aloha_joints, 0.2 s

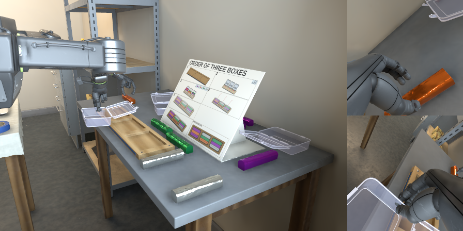R joints 85 -8 -102 86 82 -49 5, 370 219 65, 2 -14 -99, -1 99 -14, 0, tips 12 33 104, 20 42 105, 4 42 105, -8 35 47, -18 35 43. L joints 90 69 -115 69 99 -29 7, 575 520 48, 2 -6 -100, -99 -14 -1, 37, tips 13 -14 105, 20 -65 106, 6 -64 105, -9 -35 49, -18 -34 45. Torso joints 689. Base. Camera 246 -887 391, 37 87 -32, 92 -39 -1
[1.568, 1.209, -2.008, 1.202, 1.721, -0.499, 0.128, 0.46, 0.013, -0.014, 0.105, 0.020, -0.065, 0.106, 0.006, -0.064, 0.105, -0.009, -0.035, 0.049, -0.018, -0.034, 0.045, 1.484, -0.134, -1.783, 1.495, 1.427, -0.860, 0.093, 0.00, 0.012, 0.033, 0.104, 0.020, 0.042, 0.105, 0.004, 0.042, 0.105, -0.008, 0.035, 0.047, -0.018, 0.035, 0.043, 0.689, 0.000, 0.000, 0.000]

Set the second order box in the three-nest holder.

[1.616, 1.233, -1.996, 1.234, 1.690, -0.554, 0.147, 0.49, 0.012, -0.013, 0.105, 0.020, -0.065, 0.105, 0.006, -0.065, 0.105, -0.009, -0.035, 0.053, -0.018, -0.034, 0.048, 1.484, -0.134, -1.783, 1.495, 1.427, -0.861, 0.093, 0.00, 0.016, 0.060, 0.089, 0.016, 0.029, 0.099, 0.003, 0.029, 0.096, -0.008, 0.035, 0.047, -0.018, 0.035, 0.043, 0.689, 0.000, 0.000, 0.000]
